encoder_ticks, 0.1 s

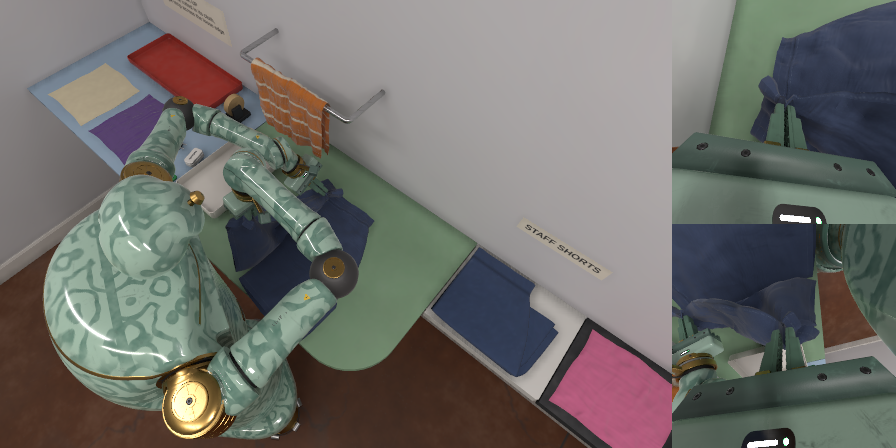R joints 104 -15 -82 96 131 -104 34, 270 171 262, -9 15 -98, -94 -34 3, 7. L joints 66 68 -77 117 71 -57 1, 506 264 103, 50 -27 -82, -84 -39 -38, 3. Torso joints 319. Base. Camera 242 -415 1129, 21 46 -86, 91 -42 -1
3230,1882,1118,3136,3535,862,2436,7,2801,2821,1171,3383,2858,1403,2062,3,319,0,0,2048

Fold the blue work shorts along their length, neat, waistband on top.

3229,1885,1118,3139,3535,862,2436,5,2802,2818,1171,3382,2858,1400,2064,5,319,-1,1,2048
